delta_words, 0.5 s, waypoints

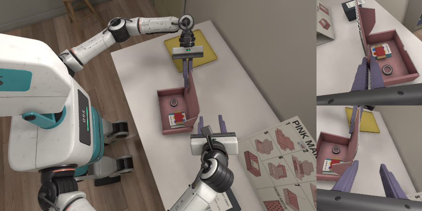R 169 624 194, 19 65 73, 97 -26 -1, 55. L 108 714 392, 4 64 -76, -100 0 -6, 6. Base. Camera 863, -4 93 38, 100 4 0

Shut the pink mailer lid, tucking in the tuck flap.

R right 4 up 39 away 72 tipnear 2 ccw 5 tipright 10 L right 0 tipaway 0 close 6
